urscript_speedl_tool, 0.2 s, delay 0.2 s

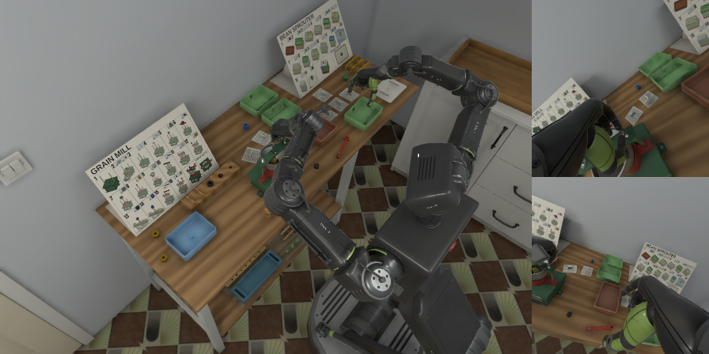R 317 967 1045, -20 97 -17, -62 1 79, 53, tips 15 0 125, 15 92 125, 7 44 74, -10 40 66, -21 39 60. L 51 1089 945, -5 100 4, 74 6 -67, 2, tips 18 -33 106, 18 -58 108, 6 -43 68, -10 -41 61, -22 -41 55. Base. Camera 1287, -1 81 59, 100 1 0

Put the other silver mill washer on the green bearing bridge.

speedl(in_tool([0.000, 0.000, 0.000, 0.00, 0.00, 0.00]), a=5) # right
rq_move(115) # right
set_thumb([0.000, 0.000, 0.000]) # right
set_index([0.000, 0.000, 0.000]) # right
set_middle([0.000, 0.000, 0.000]) # right
set_ring([0.000, 0.000, 0.000]) # right
set_little([0.000, 0.000, 0.000]) # right
speedl(in_tool([-0.002, 0.003, 0.022, 0.00, 0.00, 0.00]), a=5) # left
rq_move(254) # left
set_thumb([0.000, 0.000, 0.000]) # left
set_index([0.000, 0.000, 0.000]) # left
set_middle([0.000, 0.000, 0.000]) # left
set_ring([0.000, 0.000, 0.000]) # left
set_little([0.000, 0.000, 0.000]) # left
set_base([0.000, 0.000, 0.00])
